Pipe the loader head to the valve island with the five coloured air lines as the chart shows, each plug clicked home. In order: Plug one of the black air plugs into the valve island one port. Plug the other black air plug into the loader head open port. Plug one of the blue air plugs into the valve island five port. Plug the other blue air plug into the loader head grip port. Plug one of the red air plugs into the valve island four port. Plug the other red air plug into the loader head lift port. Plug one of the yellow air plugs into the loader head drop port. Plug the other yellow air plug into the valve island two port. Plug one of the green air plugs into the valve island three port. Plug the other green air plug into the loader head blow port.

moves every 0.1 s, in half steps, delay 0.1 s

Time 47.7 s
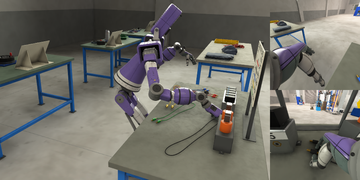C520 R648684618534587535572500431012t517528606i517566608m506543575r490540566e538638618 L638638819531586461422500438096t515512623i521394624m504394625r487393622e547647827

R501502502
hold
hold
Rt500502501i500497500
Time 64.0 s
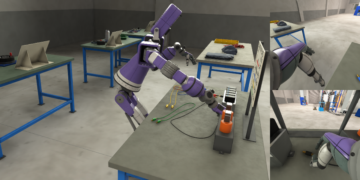C520 R655678608532587538576500435012t517528606i517566608m506543574r490540566e558597606 L638638819531587461422500438096t515512623i521394624m504394625r487393622e547647828

R514522517
R509522511
R506520508
R505516503
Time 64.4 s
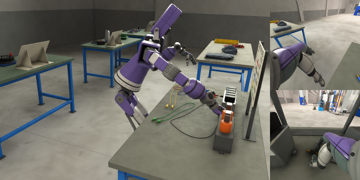C520 R658683611532587538575500434012t517528606i517566608m506543574r490540566e561601608 L638638819531587461422500438096t515512623i521394624m504394625r487393622e547647828

hold
hold
hold
hold
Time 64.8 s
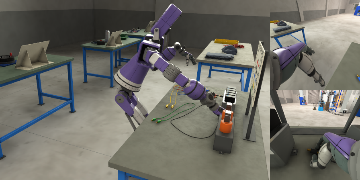C520 R658684611533587537575500434012t517528606i517566608m506543574r490540566e561602608 L638638819531587461422500438096t515512623i521394624m504394625r487393622e547647828

hold
R500486500
R499470498
R491464489
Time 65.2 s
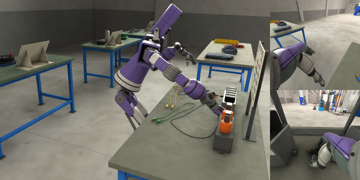C520 R658681611533587537575500434012t517528606i517566608m506543574r490540566e560600607 L638638819531587461422500438096t515512623i521394624m504394625r487393622e547647828

R482472481
R479484478
R483492480
R486494483
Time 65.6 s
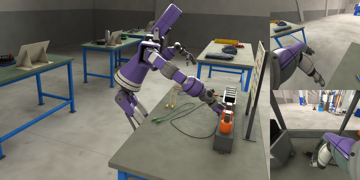C520 R654677607533587537575500434012t517528606i517566608m506543574r490540566e556597605 L638638819531587461422500438096t515512623i521394624m504394625r487393622e547647828

R488496486
hold
hold
R500500500
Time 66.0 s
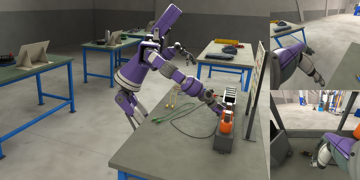C520 R653676605533587537575500434012t517528606i517566608m506543574r490540566e555596605 L638638819531587461422500438096t515512623i521394624m504394625r487393622e547647828

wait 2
R508506509
R517512520502500499500
R521518525
R519520520
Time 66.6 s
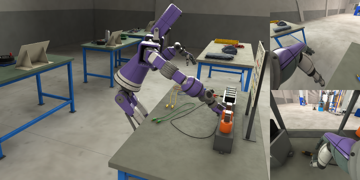C520 R655678608533586538575500434012t517528606i517566608m506543574r490540566e557598606 L638638819531587461422500438096t515512623i521394624m504394625r487393622e547647828

R514522514
R509522511
R506520508
R503516503
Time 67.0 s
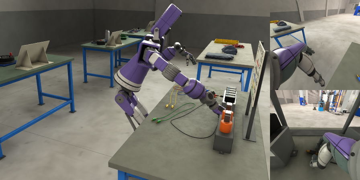C520 R658683611533586538576500434012t517528606i517566608m506543574r490540566e560602608 L638638819531587461422500438096t515512623i521394624m504394625r487393622e547647828

R500508500
hold
hold
hold
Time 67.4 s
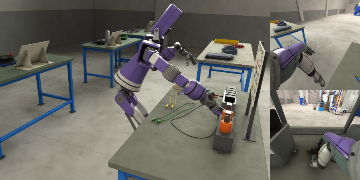C520 R658684611533586538575500434012t517528606i517566608m506543574r490540566e561603608 L638638819531587461422500438096t515512623i521394624m504394625r487393622e547647828

hold
hold
hold
Rt500499501
R500494500
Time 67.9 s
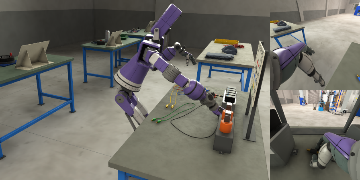C520 R658684611533586538575500434012t517528606i517566608m506543574r490540566e561603608 L638638819531587461422500438096t515512623i521394624m504394625r487393622e547647828

R500478500e497478497
R496468495
R488468486
R481478480
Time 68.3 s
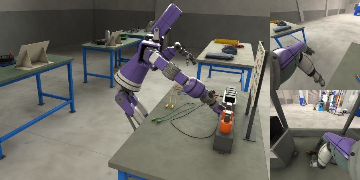C520 R657679610533586538575500434013t517527607i517566608m506543574r490540566e559598607 L638638819531587461422500438096t515512623i521394624m504394625r487393622e547646828

R481484477
R483494480t500500499
R488496486
R492496491
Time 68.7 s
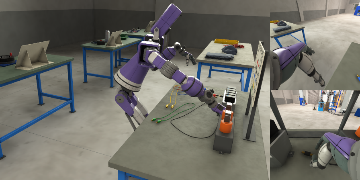C520 R653676606533586538575500434012t517527606i517566608m506543574r490540566e556596605 L638638819531587461422500438096t515512623i521394624m504394625r487393622e547646828

R495500497
hold
hold
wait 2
R511506509
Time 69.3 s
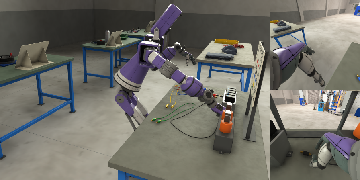C520 R653676605533586538575500434012t517527606i517566608m506543574r490540566e555595605 L638638819531587461422500438096t515512623i521394624m504394625r487393622e547646828

R518512519498498501500
R519518523
R519518520500498500500
R514522517
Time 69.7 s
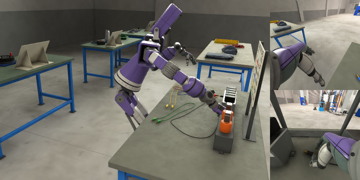C520 R656680609532587538576500435012t517527606i517566608m506543574r490540566e559598607 L638638819531587461422500438096t515512623i521394624m504394625r487393622e547646828

R510522512
R505520506
R504514502
R501510502
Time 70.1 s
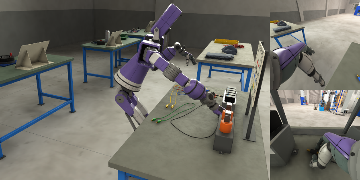C520 R658684611532587538576500436012t517527606i517566608m506543574r490540566e561601608 L638638819531587461422500438096t515512623i521394624m504394625r487393622e547646828

hold
hold
Rt500500501
hold
hold
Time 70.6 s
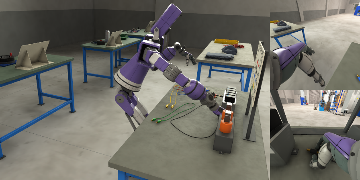C520 R658684611532587538576500435012t517527606i518566608m506543574r490540566e561602608 L638638819531587461422500438096t515512623i521394624m504394625r487393622e547646828

R500490500
R500476500
R498468494
R491472489
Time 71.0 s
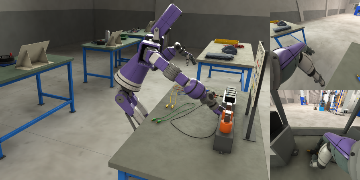C520 R658681611532587538576500436012t517527607i517566608m506543574r490540566e560599607 L638638819531587461422500438096t515512623i521394624m504394625r487393622e547646828

R486480483
R483488483
R485492482
R486496486
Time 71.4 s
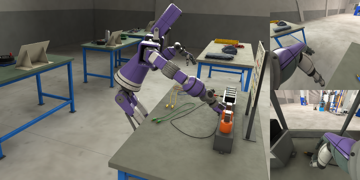C520 R655677608532587538576500435012t517527607i517566608m506543574r490540566e557596606 L638638819531587461422500438096t515512623i521394624m504394625r487393622e547646828

R490496488
R492498491
R496498495
hold
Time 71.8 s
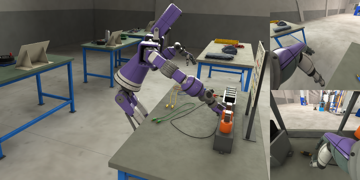C520 R653676605532587538576500435012t517527607i517566608m506543574r490540566e556595605 L638638819531587461422500438096t515512623i521394624m504394625r487393622e547646828

hold
hold
hold
R509508511
R517514520
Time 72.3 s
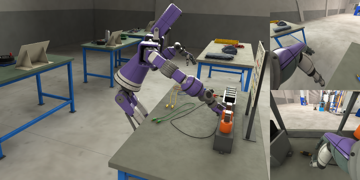C520 R653676606532587538576500436012t517527607i517566608m506543574r490540566e556595605 L638638819531587461422500438096t515512623i521394624m504394625r487393622e547646828

R519518523
R518520521
R514522517500498500500
R509522511
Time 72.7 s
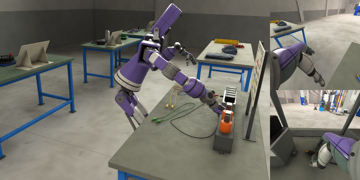C520 R657681611532587538577500436012t517527607i517566608m506543574r490540566e560599607 L638638819531587461422500438096t515512623i521394624m504394625r487393622e547646828

R505520506
R503516503
R503510500
hold
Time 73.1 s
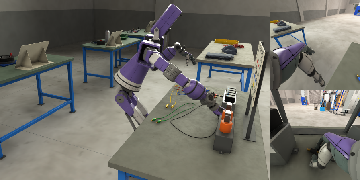C520 R658684612532587539577500436012t518527607i518566608m506543574r490540566e562602608 L638638819531587461422500438096t515512623i521394624m504394625r487393622e547646828

R500504500
hold
hold
R500486500t499500500
R499470498
